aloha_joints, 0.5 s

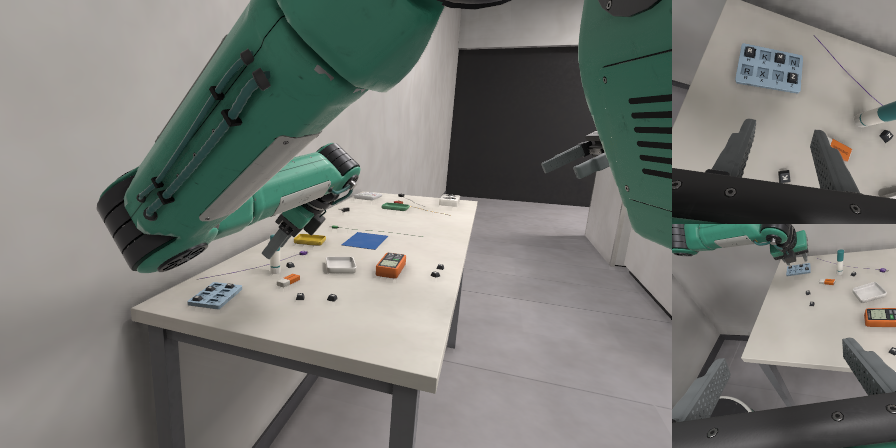R joints 40 24 -29 100 -89 81 -44, 581 -36 305, -5 87 -48, 100 4 -5, 110. L joints 33 45 -38 93 -164 101 104, 617 486 123, 18 58 -80, 98 -17 10, 54. Torso joints 742. Base. Camera -178 297 373, 97 8 -24, 9 -100 3
[0.575, 0.786, -0.656, 1.623, -2.859, 1.762, 1.819, 0.49, 0.694, 0.412, -0.513, 1.740, -1.555, 1.409, -0.761, 1.00, 0.742, 0.000, 0.000, 0.000]

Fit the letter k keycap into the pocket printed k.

[0.769, 0.643, -0.936, 1.298, -2.734, 1.803, 2.078, 0.45, 0.693, 0.413, -0.513, 1.742, -1.555, 1.409, -0.760, 1.00, 0.742, 0.000, 0.000, 0.000]
